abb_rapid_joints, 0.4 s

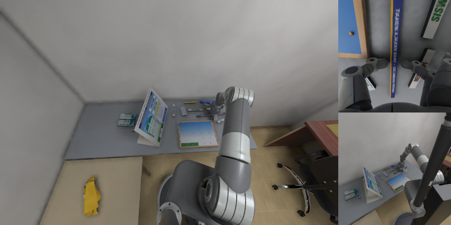R joints 0 77 -1 65 -5 39 -40, 739 10 6, 7 4 -100, 89 44 8, 30, tips 0 -28 158, 30 124 157, 0 25 160, -30 124 157. Torso joints 981. Base. Camera 7 180 988, 53 19 -83, 33 -94 0
MoveAbsJ [-0.3,76.7,-0.7,65.4,-4.9,39.2,-40.4], vmax, fine, tool0;
g_MoveTo 30.2;
Set_thumb [0.0,-28.0,157.8];
Set_index [30.3,124.4,157.3];
Set_middle [0.0,25.5,159.8];
Set_ring [-30.3,124.5,157.3];
Set_torso [981.0];
Set_base [0.0,0.0,0.0];

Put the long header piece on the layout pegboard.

MoveAbsJ [-0.3,76.6,-0.7,65.6,-4.8,38.9,-40.3], vmax, fine, tool0;
g_MoveTo 19.2;
Set_thumb [0.0,-22.0,157.8];
Set_index [30.3,124.6,157.2];
Set_middle [0.0,20.5,159.8];
Set_ring [-30.3,124.6,157.2];
